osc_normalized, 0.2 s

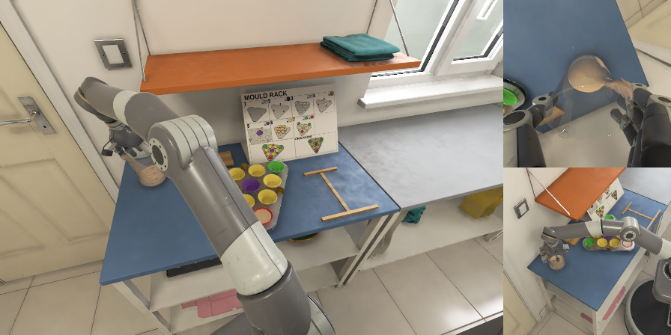R 782 114 873, 15 -20 -97, 82 57 1, 106, tips 0 -64 176, 30 60 178, 0 65 178, -30 58 178. Base. Head -31 42. Camera 12 114 1419, 63 -38 -67, -52 -86 0

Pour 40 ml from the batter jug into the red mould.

[0.001, 0.002, -0.008, 0.000, 0.000, 0.000, -0.20, 0.000, -0.063, 0.008, 0.000, 0.041, 0.003, 0.000, 0.041, 0.000, 0.000, 0.035, 0.003, 0.000, 0.000, 0.000, 0.000, 0.000]
